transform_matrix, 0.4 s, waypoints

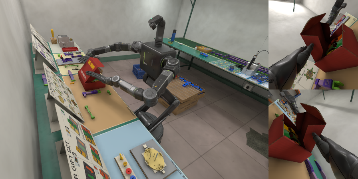R 535 -425 89, 57 39 -73, 32 71 63, 32, tips 61 102 74, 26 145 95, 4 154 102, -17 145 98, -40 122 85. L 539 -110 89, 55 -40 -73, -30 73 -62, 31, tips 58 -103 74, 24 -143 97, 4 -153 102, -18 -145 97, -40 -123 85. Base. Camera 847 877 720, -50 -68 -54, -84 52 12
right matrix: -0.761 0.317 0.566 0.535 0.586 0.710 0.390 -0.425 -0.278 0.628 -0.726 0.089; gripper: 0.032; thumb: 0.061 0.102 0.074; index: 0.026 0.145 0.095; middle: 0.004 0.154 0.102; ring: -0.017 0.145 0.098; little: -0.040 0.122 0.085
left matrix: -0.782 -0.296 0.549 0.539 -0.558 0.725 -0.403 -0.110 -0.279 -0.621 -0.732 0.089; gripper: 0.031; thumb: 0.058 -0.103 0.074; index: 0.024 -0.143 0.097; middle: 0.004 -0.153 0.102; ring: -0.018 -0.145 0.097; little: -0.040 -0.123 0.085
base: 0.000 0.000 0.000

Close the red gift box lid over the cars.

right matrix: -0.718 0.185 0.671 0.528 0.553 0.738 0.387 -0.430 -0.423 0.649 -0.632 0.074; gripper: 0.030; thumb: 0.058 0.104 0.074; index: 0.029 0.144 0.096; ring: -0.018 0.144 0.098
left matrix: -0.730 -0.161 0.664 0.533 -0.520 0.762 -0.387 -0.109 -0.443 -0.628 -0.640 0.071; gripper: 0.029; thumb: 0.054 -0.105 0.074; index: 0.030 -0.143 0.097; ring: -0.018 -0.144 0.098; little: -0.039 -0.123 0.085
